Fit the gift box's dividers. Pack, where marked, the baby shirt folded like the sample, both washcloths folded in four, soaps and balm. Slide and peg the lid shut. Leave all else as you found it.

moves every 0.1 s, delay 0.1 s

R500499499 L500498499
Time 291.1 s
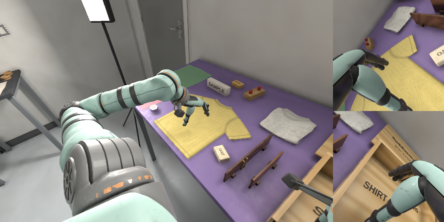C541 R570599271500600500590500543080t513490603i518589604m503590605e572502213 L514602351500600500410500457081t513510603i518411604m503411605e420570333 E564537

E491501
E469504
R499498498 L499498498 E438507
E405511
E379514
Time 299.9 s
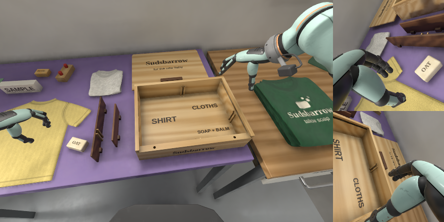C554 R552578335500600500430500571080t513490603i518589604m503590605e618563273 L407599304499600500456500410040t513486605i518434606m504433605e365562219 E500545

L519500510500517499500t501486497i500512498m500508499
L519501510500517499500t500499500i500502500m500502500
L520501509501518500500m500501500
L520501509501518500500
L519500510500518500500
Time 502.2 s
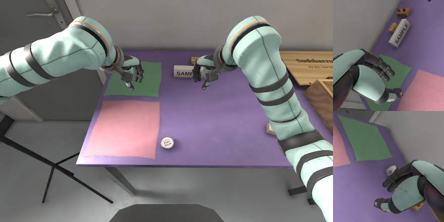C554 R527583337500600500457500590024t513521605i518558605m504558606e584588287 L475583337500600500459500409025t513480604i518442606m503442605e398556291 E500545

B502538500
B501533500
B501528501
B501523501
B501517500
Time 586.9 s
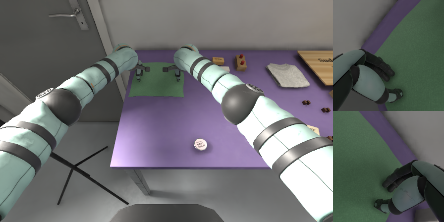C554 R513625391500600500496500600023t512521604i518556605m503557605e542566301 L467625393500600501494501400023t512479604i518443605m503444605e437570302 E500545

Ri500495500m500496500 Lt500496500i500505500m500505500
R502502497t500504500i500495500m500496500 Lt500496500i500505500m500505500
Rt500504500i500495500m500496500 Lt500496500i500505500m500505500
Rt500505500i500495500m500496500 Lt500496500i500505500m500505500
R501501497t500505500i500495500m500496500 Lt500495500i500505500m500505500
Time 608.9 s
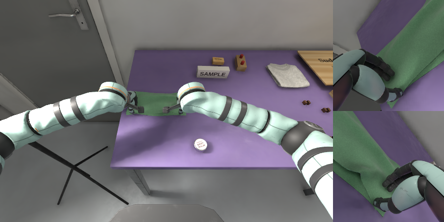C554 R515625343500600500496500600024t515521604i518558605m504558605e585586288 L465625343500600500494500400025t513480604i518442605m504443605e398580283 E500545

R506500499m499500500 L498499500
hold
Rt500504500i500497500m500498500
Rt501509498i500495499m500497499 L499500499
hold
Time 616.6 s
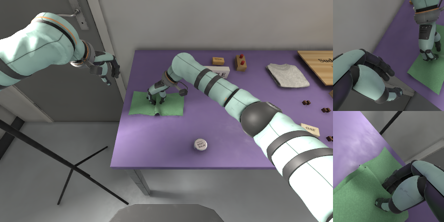C554 R490625352500600500400500498014t512524604i518550606m504551605e558578298 L456583341500600500465500406024t513479604i518442605m503442605e386555281 E500545

Rt500505500i500494500m500496500
Rt500505500i500494499m500496500
Rt500506500i500493498m500495500
R501502499t500502499i500496498m500495500
Ri499498499m500495500 L501499500
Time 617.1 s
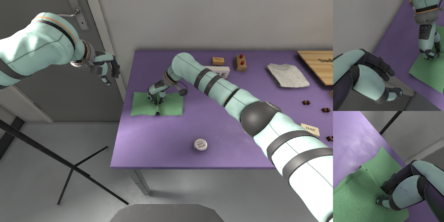C554 R490625352500600500400500499004t512527605i519543606m504544605e558578298 L456583341500600500465500406024t513479604i518442605m503442605e386555281 E500545

R501502498m500495500
Rt500504499i499499500m500498500
Rt501514496i499493497m500498498
Rt503524492i499487494m500495496
Rt504530487i498483491m500492495
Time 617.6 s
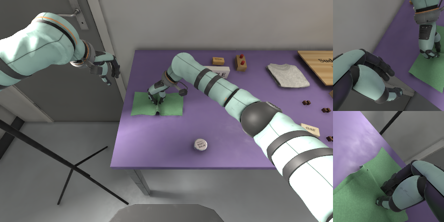C554 R490625351500600500400500498003t512527605i518542605m504541605e558578298 L456583341500600500465500406024t513479604i518442605m503442605e386555281 E500545

R501502499
hold
Rt504528488i497483492
hold
hold
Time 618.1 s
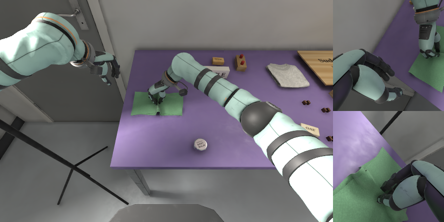C554 R490625352500600500400500499000t512529604i518542605m501541605e558578298 L456583342500600500465500406024t513479604i518442605m503442605e386555282 E500545

Rt504528487i497482491m503491496
Rt504529487
Rm502490495
R501502498
hold
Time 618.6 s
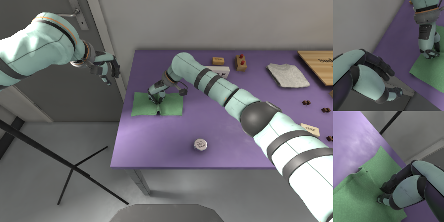C554 R490625352500600500400500499000t513529605i518541605m505542606e558578298 L456583342500600500465500406024t513479604i518442605m503442605e386555281 E500545

hold
hold
R501496499
R500492498
R500486498i497482491
R501480498
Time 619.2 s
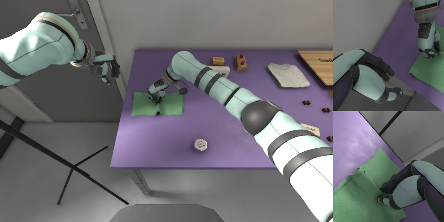C554 R489622351500600499400500498000t512529605i518541605m505542606e559577298 L456583341500600500465500406024t513479604i518442605m503442605e386555281 E500545

R501476498m499489494
R501475498t504530486
R501474499
R502474499
R502474498
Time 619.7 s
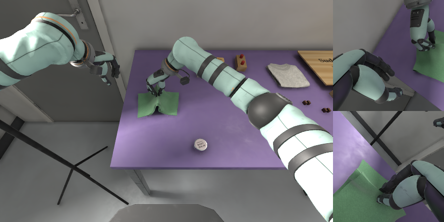C554 R490609351500600500400500499000t513529605i518540605m506542606e561571300 L456583341500600500465500406024t513479604i518442605m503442605e386555281 E500545

R503474498500501500500
R505474498
R507475497
R508475497
R509475497
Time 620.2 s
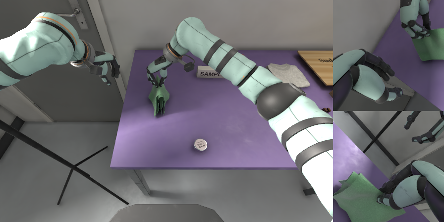C554 R492597350500600500400500499000t513529605i518540605m506542606e564566301 L456583341500600500465500406024t513479604i518442605m503442605e386555281 E500545

R510478497500501500500
R509481496
R507484497
R505488498
hold
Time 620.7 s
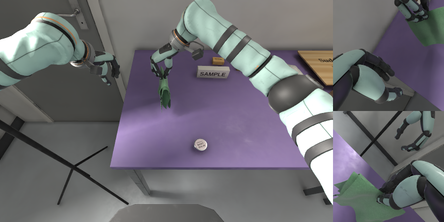C554 R496586349500600500400500500000t513529605i518540605m506542606e569561302 L456583341500600500465500406024t513479604i518442605m503442605e386555281 E500545

hold
hold
R501498498
hold
hold
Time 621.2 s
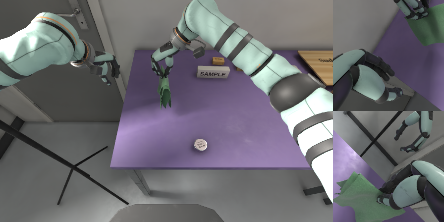C554 R496586349500600500400500500000t513529605i518540605m506542606e569560302 L456583341500600500465500406024t513479604i518442605m503442605e386555281 E500545

hold
hold
hold
hold
hold
hold
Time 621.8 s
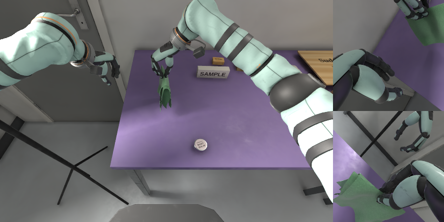C554 R496586349500600500400500500000t513529605i518540605m506542606e569560302 L456583341500600500465500406024t513479604i518442605m503442605e386555281 E500545

hold
hold
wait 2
R507495499 L500498500500499500500t500506500i500494500m500494500
R513491498 L500499502500498500500t500512500i500488500m500489500
R520487497500501501500 L500499505501498500500t500516500i500485500m500485500
